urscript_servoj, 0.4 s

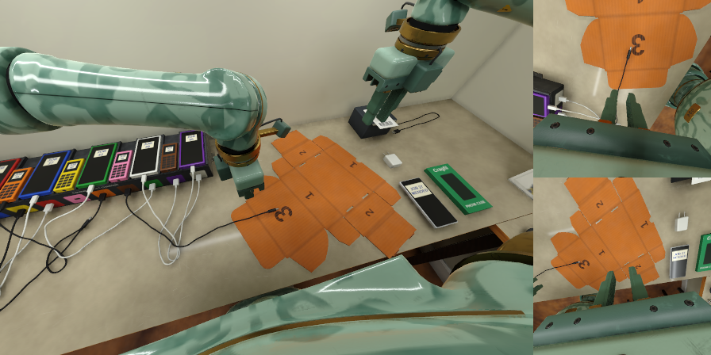R joints 130 71 -99 121 151 -125 94, 412 -326 1032, 0 0 -100, 1 -100 0, 25. L joints 112 7 -97 109 127 -97 44, 381 -35 923, 0 0 -100, -100 -7 0, 17. Torso joints 245. Base. Camera 175 -21 1267, 54 -16 -83, -28 -96 0
servoj([2.2717, 1.2319, -1.7294, 2.1053, 2.6333, -2.1791, 1.6457]) # right
rq_move(198) # right
servoj([1.9496, 0.1253, -1.7004, 1.8999, 2.2115, -1.6963, 0.7674]) # left
rq_move(216) # left
set_torso([0.245])
set_base([0.000, 0.000, 0.0000])

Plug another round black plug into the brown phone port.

servoj([2.2712, 1.2274, -1.7299, 2.1036, 2.6329, -2.1784, 1.6475]) # right
servoj([1.9481, 0.1289, -1.7001, 1.9011, 2.2099, -1.6957, 0.7650]) # left
set_base([-0.008, -0.051, -0.0437])
